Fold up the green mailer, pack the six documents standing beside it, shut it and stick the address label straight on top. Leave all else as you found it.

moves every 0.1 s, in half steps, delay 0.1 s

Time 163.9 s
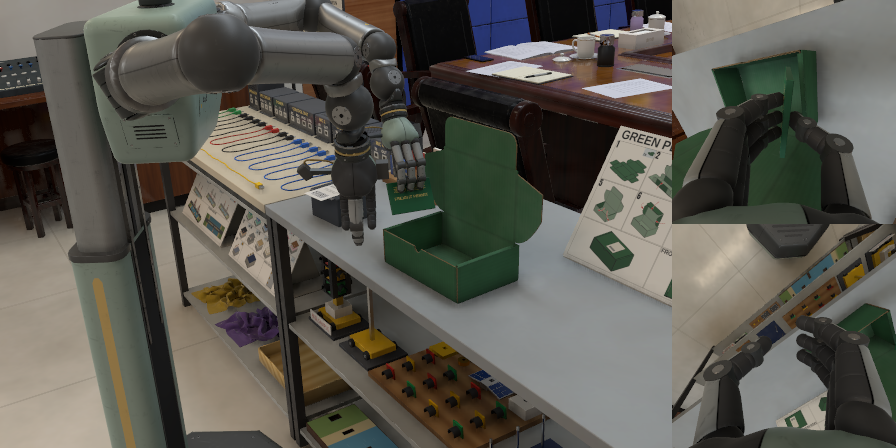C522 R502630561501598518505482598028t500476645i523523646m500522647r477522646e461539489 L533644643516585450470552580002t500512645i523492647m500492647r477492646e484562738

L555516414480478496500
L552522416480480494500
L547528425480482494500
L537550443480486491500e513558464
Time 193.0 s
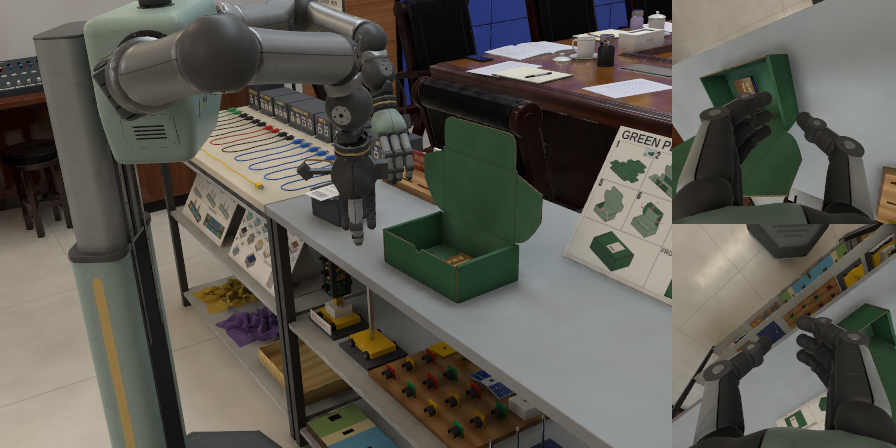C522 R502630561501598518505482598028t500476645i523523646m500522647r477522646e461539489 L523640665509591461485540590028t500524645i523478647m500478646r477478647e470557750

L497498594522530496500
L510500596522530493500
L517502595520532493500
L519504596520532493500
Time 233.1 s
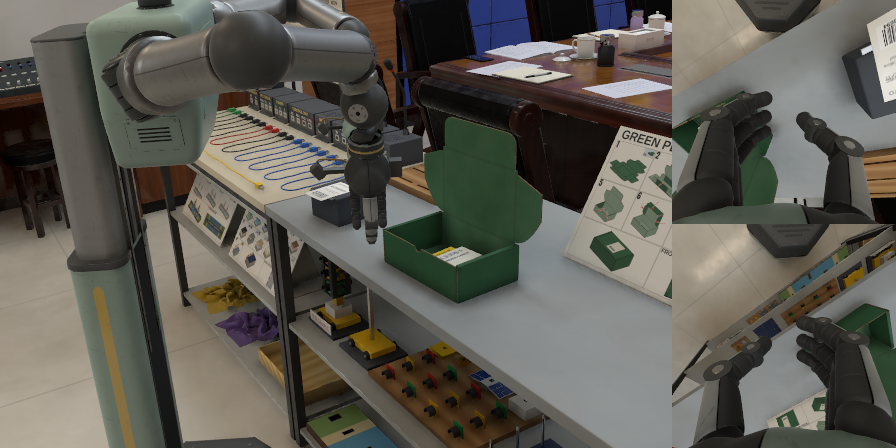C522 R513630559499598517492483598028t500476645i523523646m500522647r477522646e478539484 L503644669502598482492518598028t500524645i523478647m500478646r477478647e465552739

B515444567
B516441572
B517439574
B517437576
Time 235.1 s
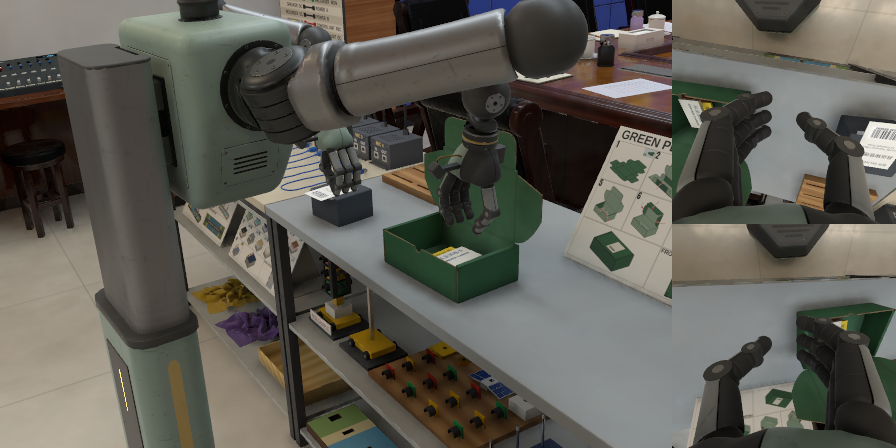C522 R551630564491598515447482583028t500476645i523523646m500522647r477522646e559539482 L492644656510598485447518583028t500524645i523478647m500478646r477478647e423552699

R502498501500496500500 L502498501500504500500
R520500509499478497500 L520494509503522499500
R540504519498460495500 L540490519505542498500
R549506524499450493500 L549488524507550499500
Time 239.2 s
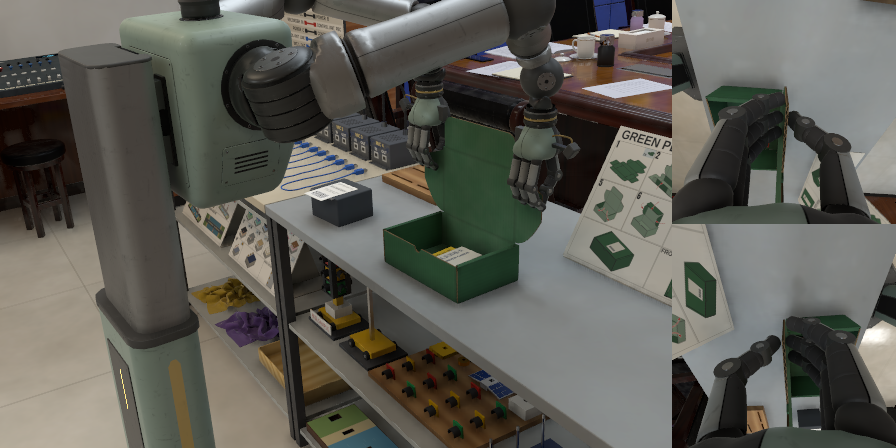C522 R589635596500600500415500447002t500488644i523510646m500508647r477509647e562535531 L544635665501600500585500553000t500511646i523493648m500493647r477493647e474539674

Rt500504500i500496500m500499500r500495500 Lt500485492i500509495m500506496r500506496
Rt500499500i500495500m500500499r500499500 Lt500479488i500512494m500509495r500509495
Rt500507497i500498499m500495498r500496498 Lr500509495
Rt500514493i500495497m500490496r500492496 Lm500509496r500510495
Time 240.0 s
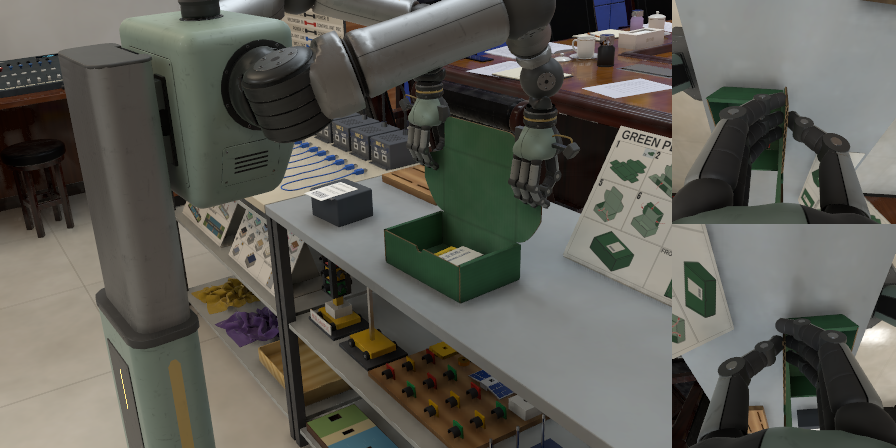C522 R588635596500600500416500446000t500492643i523499642m500507647r477506646e562535530 L544635665500600500585500553000t500509644i523494647m500494646r477494646e474539674

L496494498
Rr500490496
hold
hold
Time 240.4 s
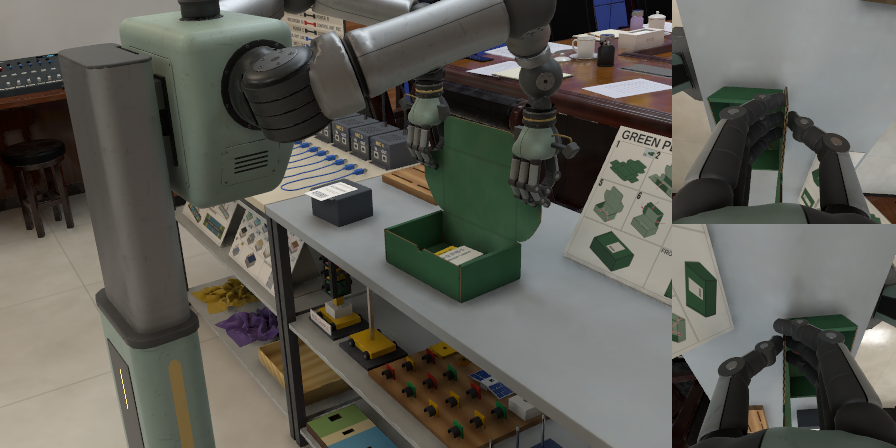C522 R588634596501600501416501446000t500492643i523498642m500507647r477506646e562535530 L544635665500600500585500553000t500509644i523494647m500494646r477494646e474538674

R496498498500508500500 L495498497500492500500
R493498496500516500500 L491498495500484500500
R489498494500520500500 L489498494500480500500
R489498494500522500500 L490498493500478500500
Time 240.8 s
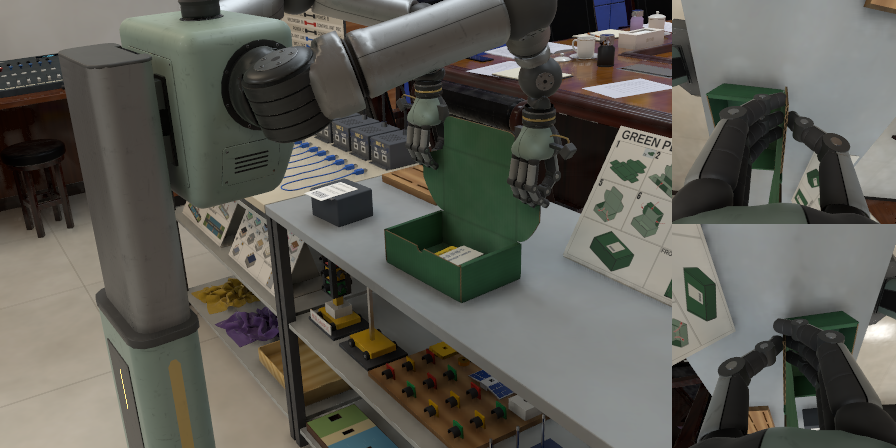C522 R587634596500600501411501454000t500492643i523498642m500507647r477506646e562535529 L543635665500600500579500561000t500509644i523494646m500494646r477493646e473539675

R489498494500524500500 L490498493500476500500
R487498495500526500500 L489498492500476500500
R487498495500528500500 L490498490500472500500e500502500
R484498496500532500500 L489498487500470500500e499492497
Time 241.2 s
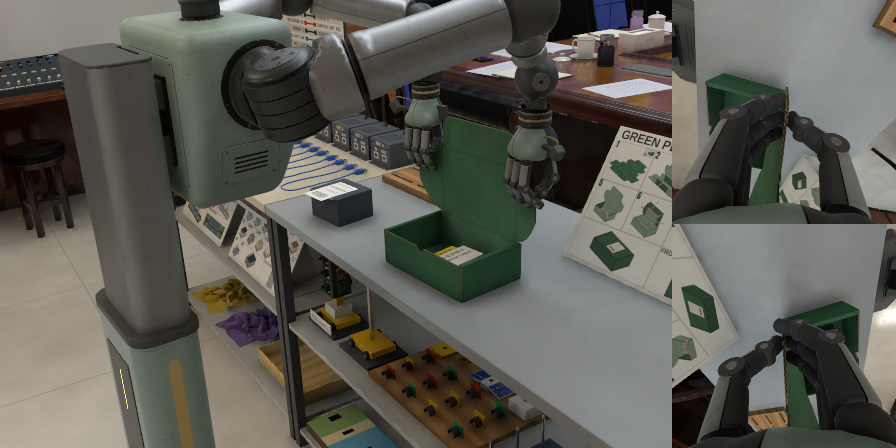C522 R585634595500600500404500472000t500492644i523498642m500507647r477506647e563537528 L542635663500600500566500575000t500509644i523495646m500494646r477493647e472540676

R484498496500534500500 L489498487500468500500e500488496
R484498496501532498500 L491496488500468500500r500512495e501496498
R483498498501534498500 L490498485500466500500e502506501
R482498499500536500500 L490500485501464498500e502508501
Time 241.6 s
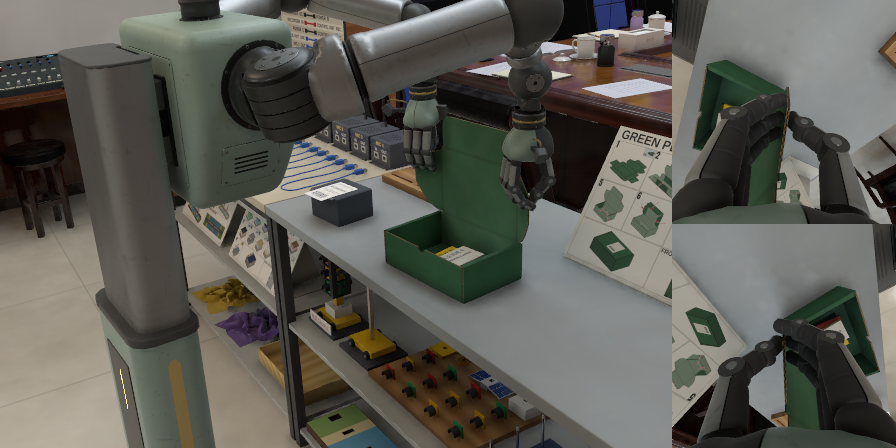C522 R582634594501600501400501496000t500492644i523498642m500507647r477506647e564538526 L540635660501600500546500589000t500509644i523495646m500494646r477492647e472538676

R482500499500536500500 L491500484501464498500
R482498499501536498500 L492498485500464500500e505500496
R482498499501536498500 L492498485500466500500e506492492
R481500501501534498500t500516492m500485493r500488494e499502506 L493498483501466498500e505496496
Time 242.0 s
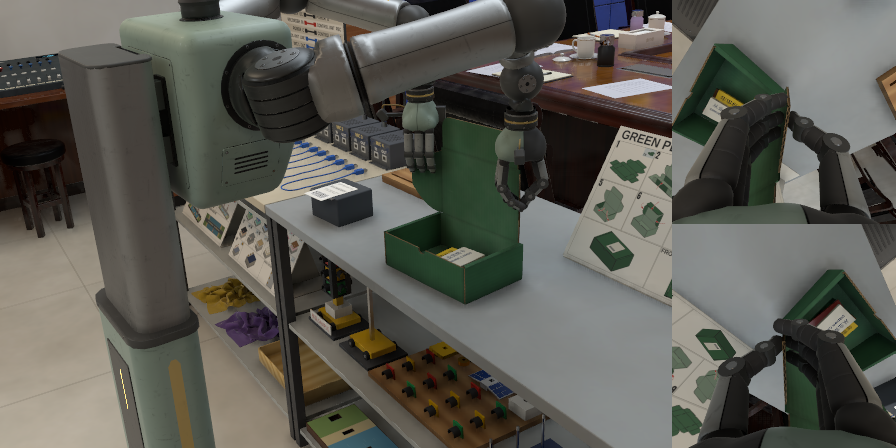C522 R579635594501600501403501523000t500492643i523498642m500507647r477506647e564540524 L539635657501600501521499598000t500509644i523495646m500494646r477492647e471538677

R483500502501534498500e498494508 L493498483501466498500e503506499
R482498504501534498500e495488509 L493500483501464498500i500509496r500513494e504510500
R480500503503534499500e498494504 L493500483499466497500e502510501
R480500503504534497500 L492500482500466496500e502508501
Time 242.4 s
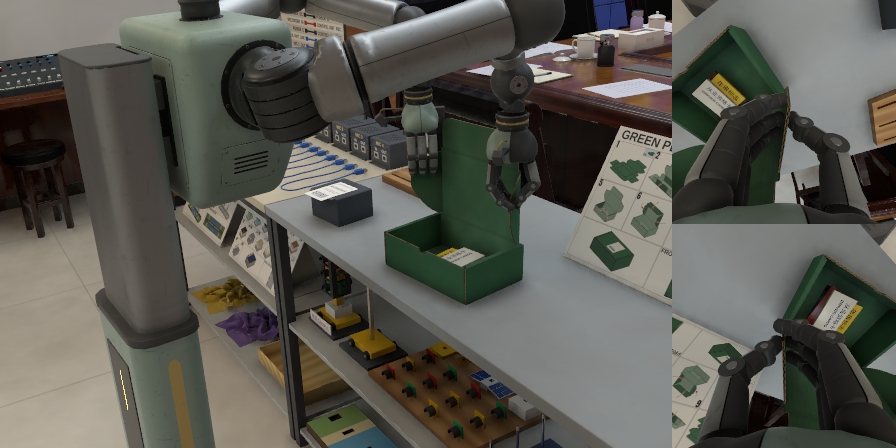C522 R575635595503600502411502546000t500492644i523498642m500507647r477506646e564538525 L538635654503600501496499600000t500509644i523495646m500494646r477492647e471539677

R481500501505534496500 L494500481503466495500e501498498
R481502501505532496500 L494502481503468495500e503490495
R481502501505530496500 L493502483501470494500e502494496
R481504501505530496500 L493504483501472494500
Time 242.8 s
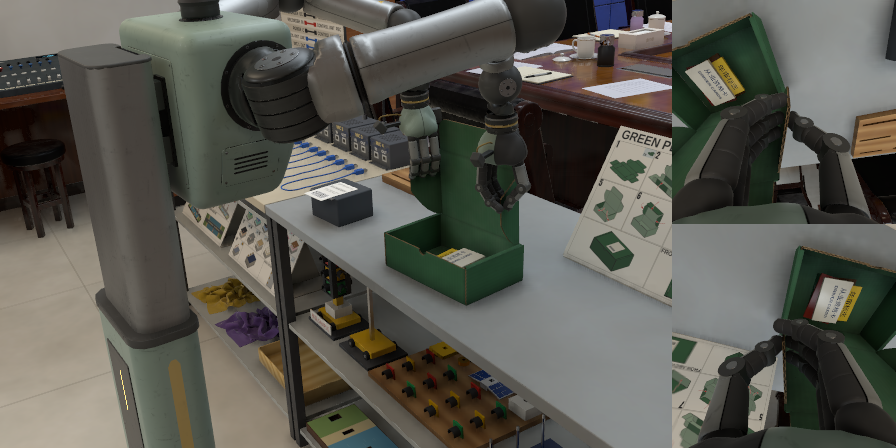C522 R572636596506600504425502566000t500492644i523498642m500507647r477506646e564539524 L537636650507600504472498596000t500509644i523495646m500494646r477492647e471538677

R481504501507528495500 L492504485501472494500
R483504502507526495500 L492504485502472492500
R483506502507524495500 L492506485502476492500
R482508499506522492500 L492508485503480490500
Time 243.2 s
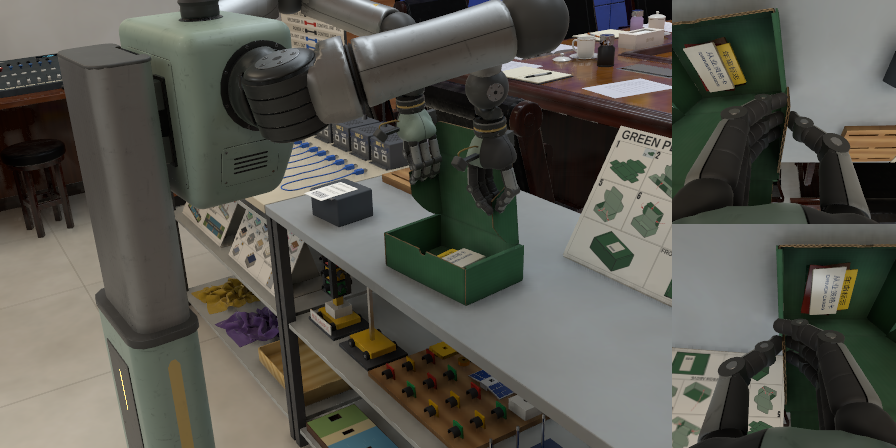C522 R568637597511599508439501579000t500492644i523498642m500507647r477506646e565541522 L536637647511599507454499589000t500509644i523495646m500494646r477492647e470539678

R483508498506520492500 L490510485503480490500
R481510497509518491500 L490512485504482488500
R479516493512516486500 L484520483507484483500
R473524488515514481500 L478528481511486476500
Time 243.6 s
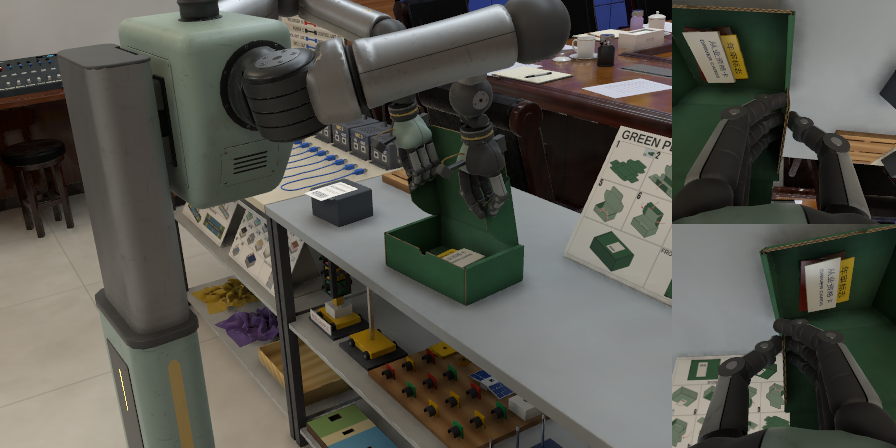C522 R565639596520597513450499587000t500492644i523498642m500507647r477506646e565543521 L534639643520597513443501582000t500509644i523495646m500494646r477493646e470541679

R472530485518510475500 L473536483514492474500
R472536485519504474500 L472540485516496475500
R475538484519502474500e502528508 L473546488516498475500e523528487
R476538485516500475500e502534517 L476548489516500475500
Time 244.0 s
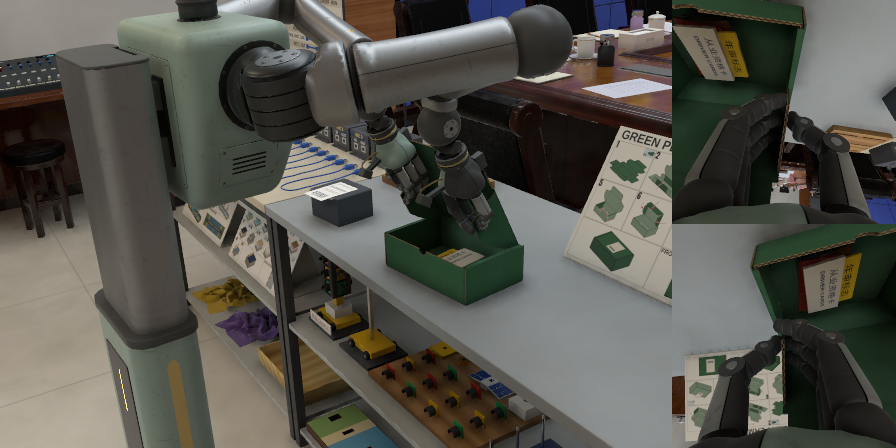C522 R559646593539589525453496588000t500492644i523498642m500507647r477506646e566549520 L529645639539589525440504580000t500508644i523495646m500494646r477492646e472545678

R480538487516500475500e505550521 L477548492515500476500
R485536490515502476500e500552525 L482548495514498478500
R488532493513502480500r500490496 L486544497511498483500
R493524496509500484500 L489536499508498489500t500482491r500514494
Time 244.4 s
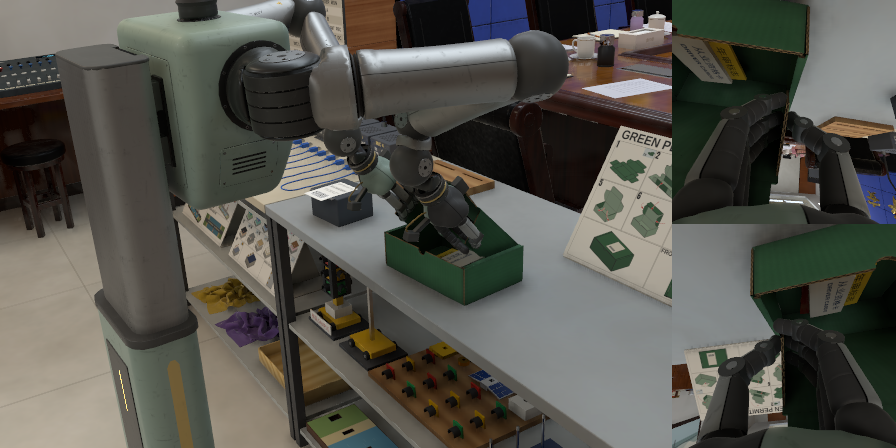C522 R556654591554577534452494588000t500491644i523498642m500507647r477505645e566559526 L526653637555576534442506581000t500508644i523495647m500493646r477492646e480553671

R495512497505500491500 L495526502505498496500
hold
hold
hold
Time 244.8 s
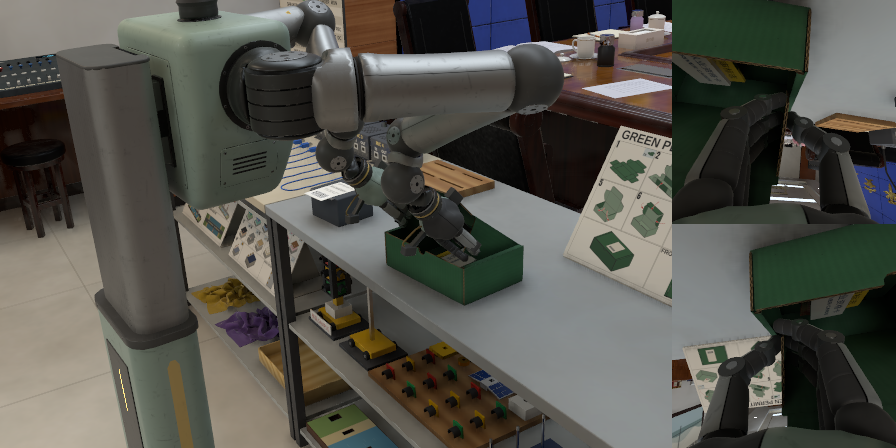C522 R556656591557574537452494587000t500491644i523498642m500507647r477505645e566562528 L526654637558573536442506581000t500508644i523495647m500493646r477492646e483556668

R499502497501500498500 L496514500500498500500e506502489
R498506495506500494500 L496514495505498496500e524508468
R499508493506502492500 L497514494506498492500e535512455
R499508493506502494500 L498512492506500492500e535508451
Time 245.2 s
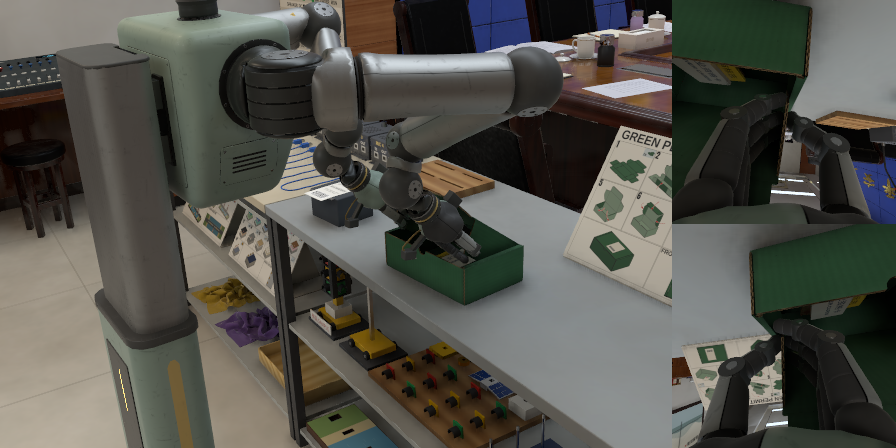C522 R556658590560570539451493587000t500491644i523498642m500507647r477506646e566564528 L526656636563567539443506582000t500508644i523494647m500493646r477493646e488558661

R498504495502500496500 L498508495e518502471
Re499500497 Le503498495
L496502500499498502500
hold
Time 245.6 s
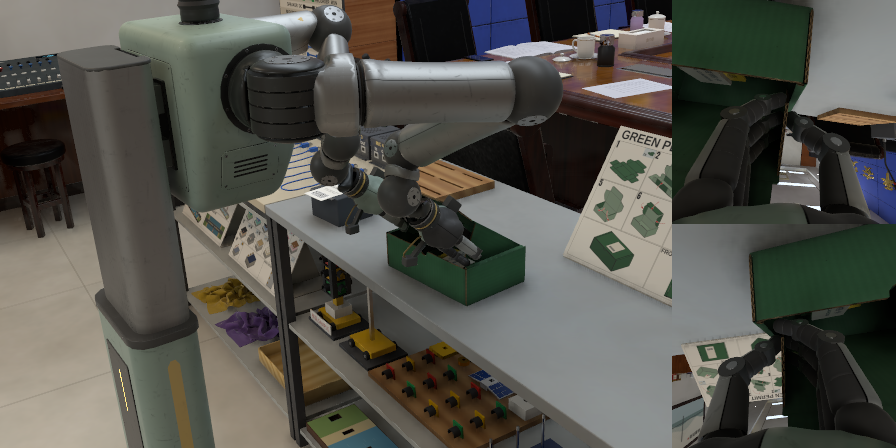C522 R556658590561569540451494587000t500491644i523498642m500507647r477506646e566565528 L526656636564566540443506582000t500508644i523494647m500493646r477492646e491558657

hold
L498498499500500500500
hold
hold
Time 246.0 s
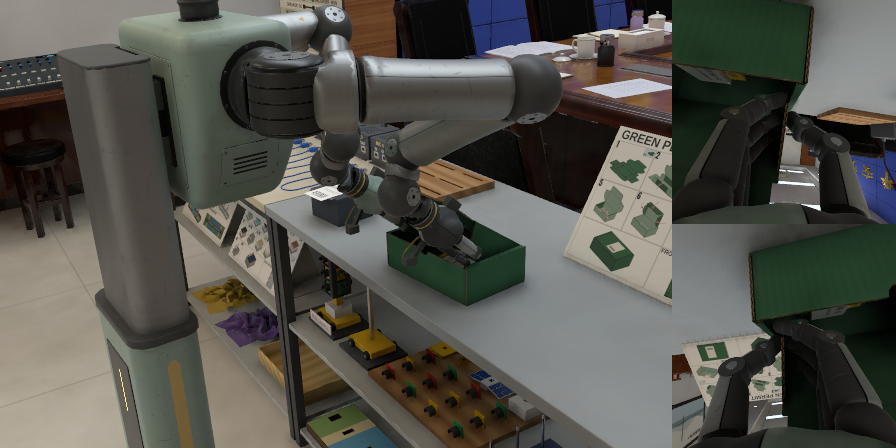C522 R556658590561569540451494587000t500491644i523498642m500507647r477506645e566565528 L526656636564565540443506582000t500508644i523494647m500493646r477492646e492558656

Rt500517491m500485493r500491497
hold
L496498498500500500500
hold
hold
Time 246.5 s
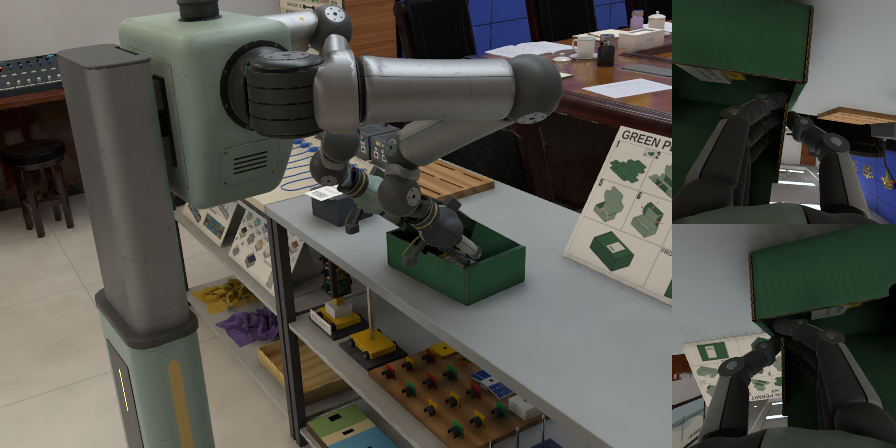C522 R556658590561569540451494587000t500491644i523498642m500507647r477506646e566565528 L526656636565565540443506582000t500509644i523494647m500493646r477492646e492558656

hold
Rt500512495m500490496r500494498 Lt500488494i500507497m500506498r500509496
Rt500503499m500498499r500499500 Lt500497499i500502499m500501499r500502499
Rt500499500m500501500r500501500 Lt500501500i500499500m500499500r500499500
R496500500i500501500
Rt500500499i500502500 Lt500501500i500499500m500499500r500499500
Rt500500499m500501500r500501500 Li500499500m500499500
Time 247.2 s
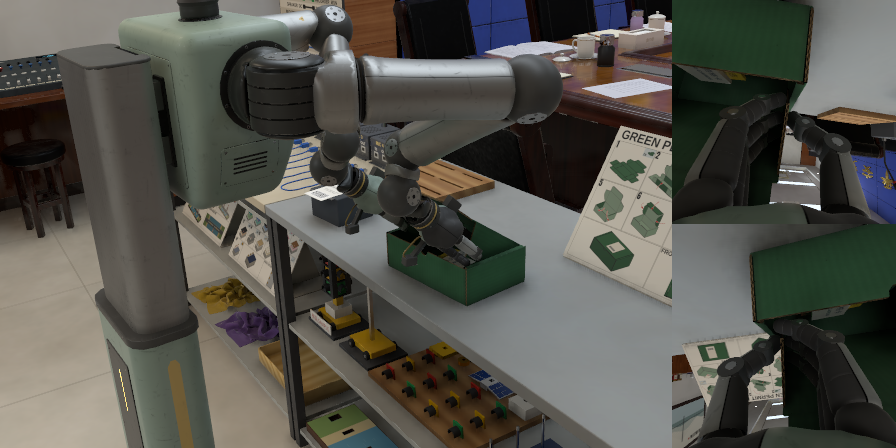C522 R556658590561569539451494587001t500489645i523498642m500508647r477507646e566565528 L526656636564565540443506582001t500511645i523493647m500492646r477491647e492558656

Rt500497500i500505501m500504500r500504500 Lt500503500i500496500m500496500r500496500
Rt500492500i500512502m500509500r500509500 Lt500508500i500490500m500492500r500493500
Rt500487499i500516503m500511499r500511500 Lt500512500i500488500m500490501r500491500
Rt500489500i500514503m500508500
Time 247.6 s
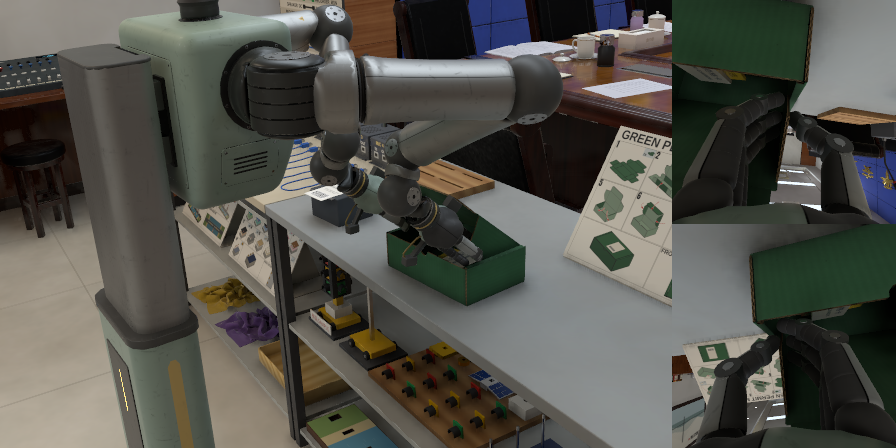C522 R556658590561569539451493587011t500484645i523506643m500513647r477513646e566565528 L526656636564565540443506582011t500516645i523487647m500487646r477486646e492558656

Rt500496500i500509502 Lt500504500
Ri500505501m500502500 Lm500498500r500498500
Ri500503501
hold
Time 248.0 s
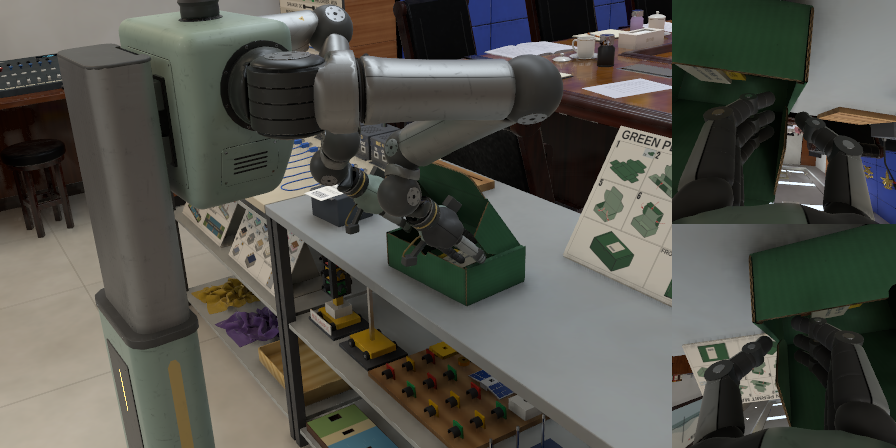C522 R556658590561569539451493587024t500478645i523519646m500520647r477519646e566565528 L526656636564565540443506582023t500522645i523480647m500481647r477481647e492558656

R493494496499498502500 L493498496498500504500
R482486488494494506500 L477494488493502512500e492470514
R470478479490488510500 L462488477491504518500
R468472476488486514500 L456482472490506519500
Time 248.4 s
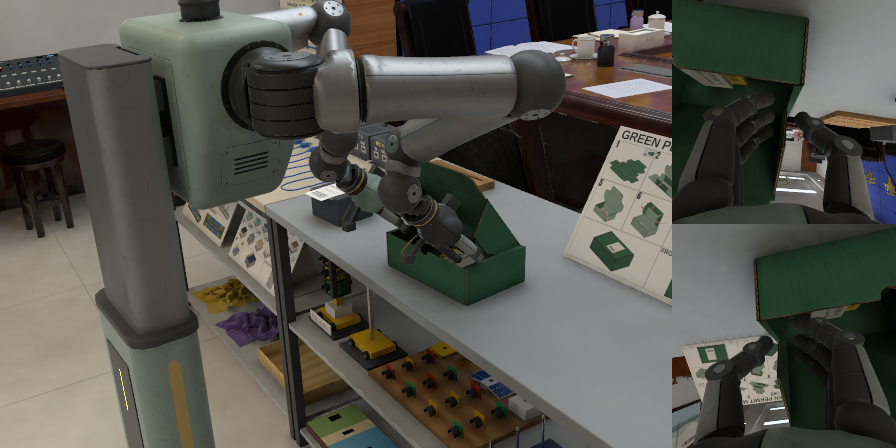C522 R553656587556573539447494585024t500478645i523519647m500520647r477519646e566561525 L522655633560572536444505582023t500522645i523480647m500481647r477481647e490553658

R469472472488484514500 L458480477490506519500
R481474467487480516500 L458480493489512521500
R496476461488476518500e494478354 L458480511487518520500
R510478460491472518500e478498329 L460482528486524517500
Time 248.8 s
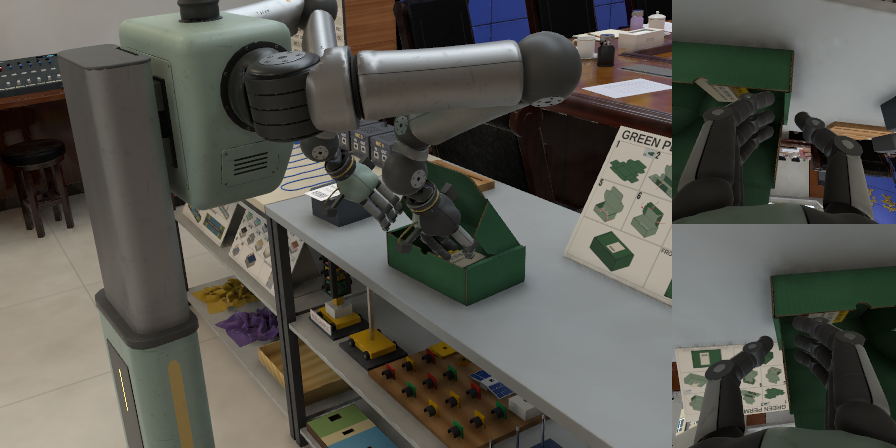C522 R550651580541583539436495577024t500478645i523519647m500520647r477519646e567554504 L513651631551582525450504587023t500522645i523480647m500481647r477481647e479547671

R521480457491470518500e463500341 L463482539487530516500
R529478454491466518500 L466480546485532515500
R536474454488460518500 L472482553481530515500
R542468456486456517500 L487488559475526514500
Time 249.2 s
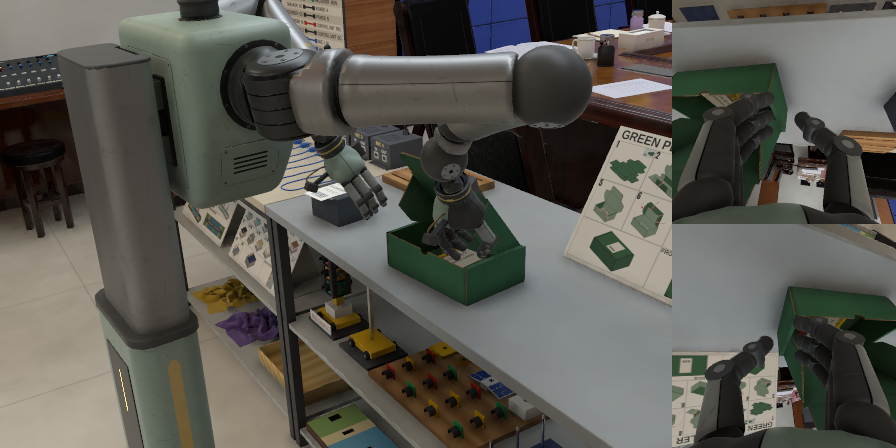C522 R557646569516591539417491555024t500478645i523519647m500520647r477519646e558553474 L506647641543590502472512595023t500522645i523480647m500481647r477481647e444545694

R547462468483456516500 L509498559469514511500
R549458481482454513500 L531508560468502508500
R552454492481454510500 L550516559465492506500
R552452496477454508500 L558518556463486505500
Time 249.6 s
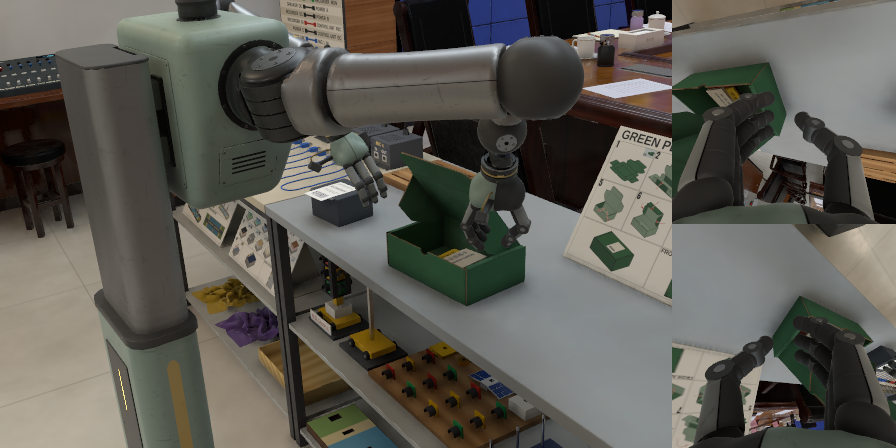C522 R566638565498595530405488530024t500478645i523519647m500520647r477519646e557547473 L512649652538591481471531591023t500522645i523480647m500481647r477481647e427550698

R548450499478454507500e523448571 L558518552463484505500
R547448500478452507500e522444582 L560518553463484505500
R547450500478454507500e516438593 L557520551464484503500
R538458500484464505500 L546514541471486503500
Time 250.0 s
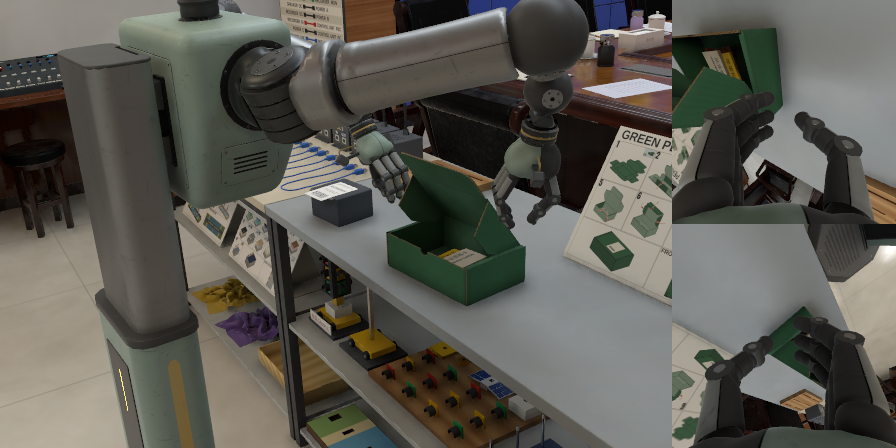C522 R576627565485598512401485497024t500478645i523519647m500520647r477519646e561535489 L525653664538584461460553575023t500522645i523480647m500481647r477481647e431556698

R518478501492482502500 L521506520486494501500
hold
R497498494
L498498495
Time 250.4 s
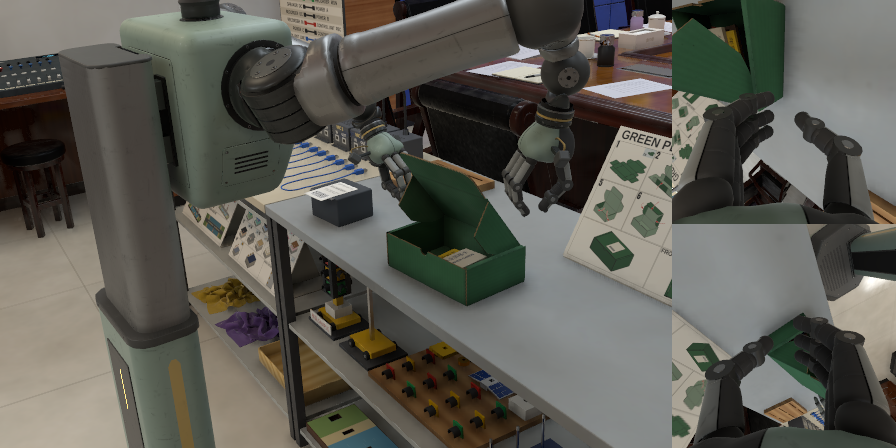C522 R579624565483598507402483490024t500478645i523519647m500520647r477519646e561532494 L528654666539581457458557570023t500522645i523480647m500481647r477481647e433558697

Rt500497501i500504501m500503501r500504501
R499500502t500478504i500523504m500522504r500523504
Rt500448499i500546502m500546502r500546502
Rt500433486i500562490m500562490r500562490
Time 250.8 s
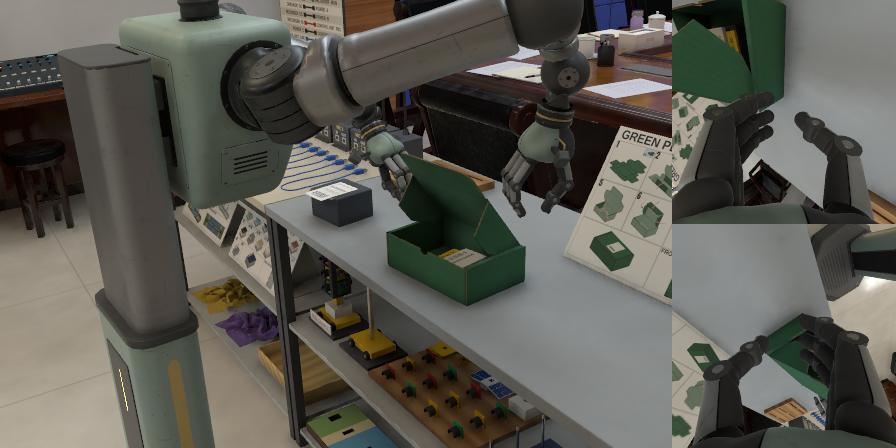C522 R579624565483598507402483490086t500448648i523551651m500552651r477552651e561532494 L529655666539582457457557570023t500522645i523480647m500481647r477481647e433558697

Rt500441479i500552484m500552484r500552484
Rt500461479i500539480m500539480r500534484
Ri500523486m500522486r500522486
Ri500512491
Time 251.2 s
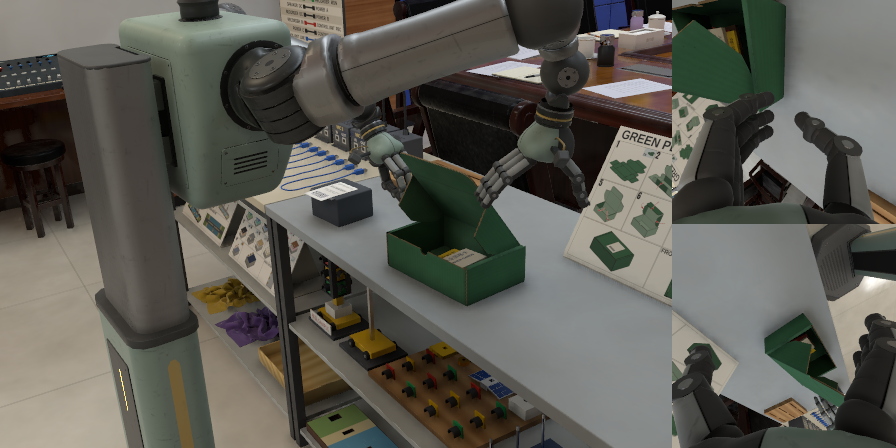C522 R579624565483598507402483490126t500403630i523598632m500598632r477595634e561532494 L528654666539582457457557570023t500522645i523480647m500481647r477481647e433558697

Rt500494495
R497498501500498500500 L500500500t500499500i500502500m500501500r500501500
R486496526499484502500m500501499 L529512497494500494500t500496500i500505500m500505500r500504500
R475494559497468505500t500500499 L566528495487502491500t500495500i500506500r500505500
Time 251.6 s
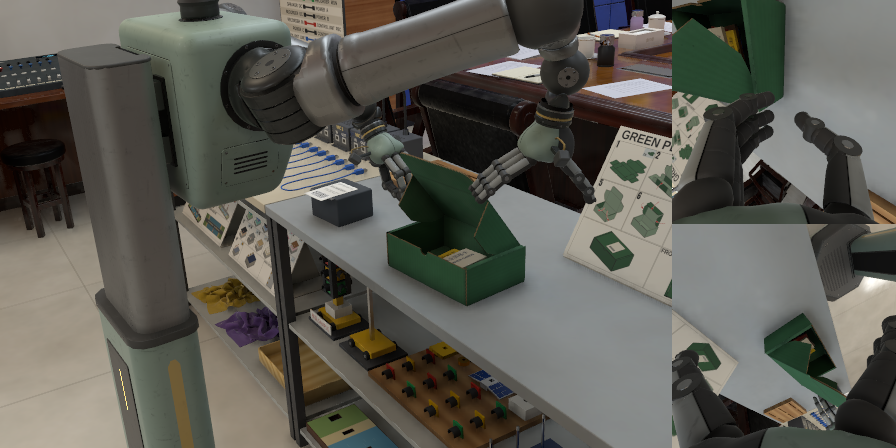C522 R578624567482598506403483485126t500397625i523601629m500602629r477601629e562532497 L531655666540580456458559569021t500521645i523482647m500482647r477482647e435559697

R469494579494460506500 L585540498484502487500t500495500i500506500m500505500r500505500
R467494582494458508500 L590542498483502486500t500495500i500506500m500505500r500505500
R464492580495460509500e491484618 L582540494483502486500t500495500i500506500m500505500r500505500
R460492578496464507500 L575532488485500485500t500495500i500506500m500506500r500505500
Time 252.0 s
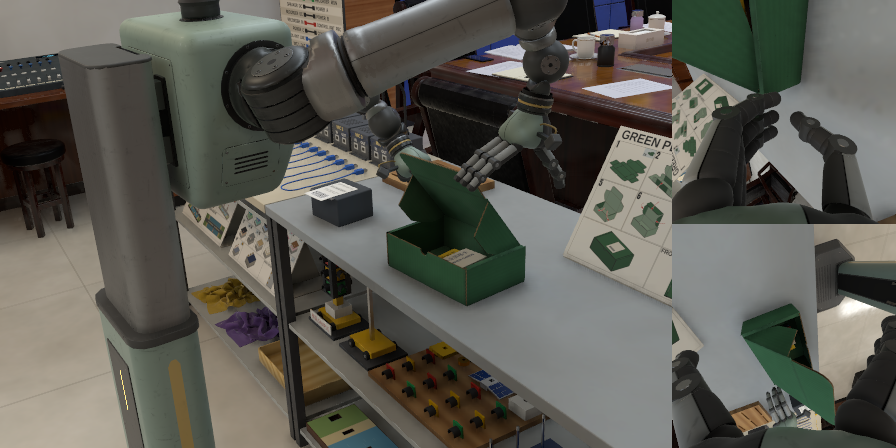C522 R571623584476597496413476458126t500398625i523601629m500602629r477601629e561528520 L550664666545570445465571562009t500515645i523489647m500488647r477488647e451572691

R456496578496472507500 L558526481490500490500t500495500i500506500m500506500r500505500
R451500578496482507500 L544518478495500493500t500495500i500505500m500506500r500505500
R448504579496490507500 L529514475497500496500t500495500r500505500
R443506581496496507500e464506596 L521510470t500495500r500504500
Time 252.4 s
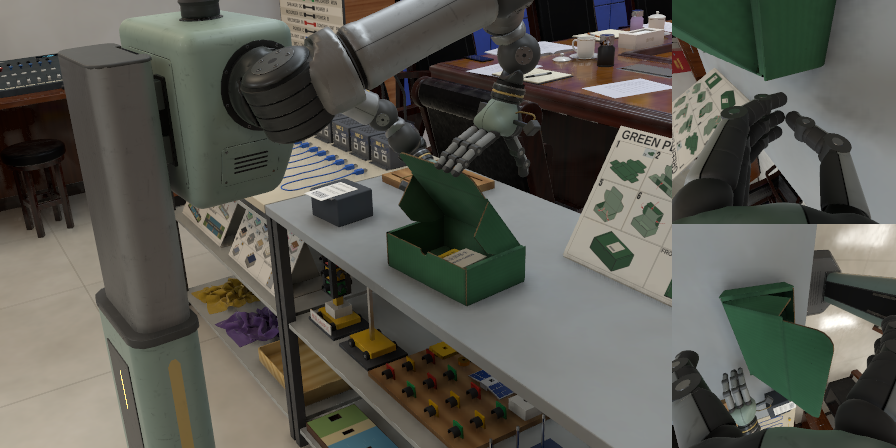C522 R561623602472595488422470446126t500398625i523601629m500602629r477601629e556529543 L561669661549564441470576558000t500510645i523495647m500494647r477493647e460580684

R443508581496500507500e457506593 L514508469t500498499i500502499m500503499r500501499
R444506579497500505500e456516590 L510508469501498498500t500496498i500502498m500504498r500502499
R447508574497500505500e455526587 L509506466i500502499
R455510567497502505500e453528579 L507504470
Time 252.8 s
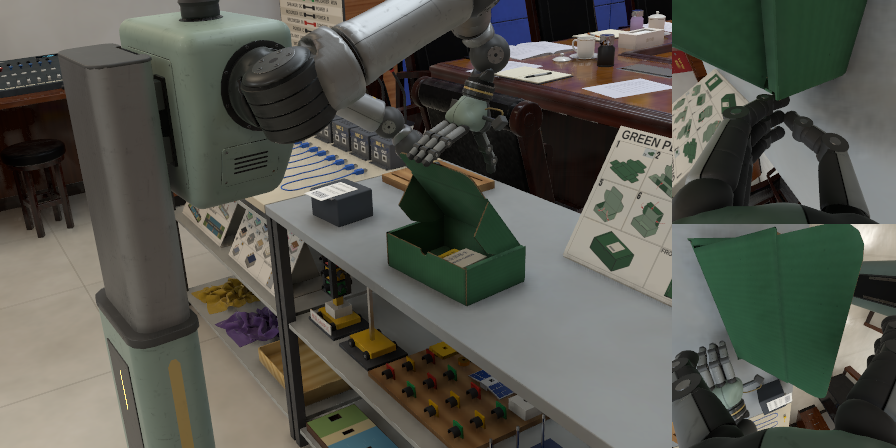C522 R549624620467593485424464446126t500398625i523601629m500602629r477601629e547531561 L564672655550564441470576557000t500508645i523497646m500494647r477496646e462582682

R475516543 L501502478500500500500t500497499
R495518518501500503500 L491500486
R504522505 L487498486
R508524502 L486498488e498494504
